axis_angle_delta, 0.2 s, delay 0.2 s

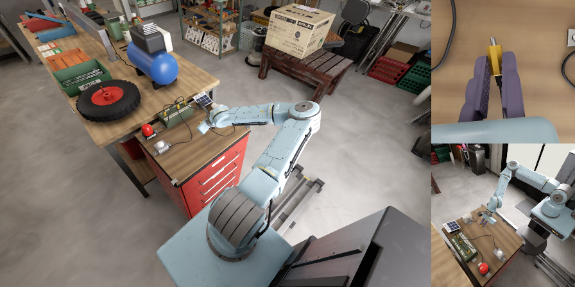R 539 -288 804, 71 1 -70, 18 -97 17, 13. Camera -5 133 1495, 45 -42 -79, -68 -73 0

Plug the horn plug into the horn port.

position: 1.3 0.0 4.1; rotation: -0.71 0.00 0.70 33.8; gripper: 0.0
